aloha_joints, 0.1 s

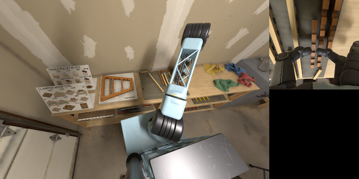R joints 36 56 -14 90 16 34 42, 573 -539 51, -1 -5 -100, -16 -99 5, 12, tips 0 -19 158, 30 123 158, 0 17 160, -30 125 157. Torso joints 651. Base. Head -16 57. Camera 7 184 929, 52 -15 -84, -27 -96 0
[0.632, 0.981, -0.238, 1.564, 0.279, 0.599, 0.736, 0.08, 0.000, -0.019, 0.158, 0.030, 0.123, 0.158, 0.000, 0.017, 0.160, -0.030, 0.125, 0.157, 0.651, 0.000, 0.000, 0.000, -0.278, 1.001]

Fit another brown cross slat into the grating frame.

[0.636, 0.993, -0.234, 1.566, 0.281, 0.586, 0.732, 0.08, 0.000, -0.019, 0.158, 0.030, 0.125, 0.157, 0.000, 0.017, 0.160, -0.030, 0.125, 0.157, 0.651, 0.000, 0.000, 0.000, -0.278, 1.001]
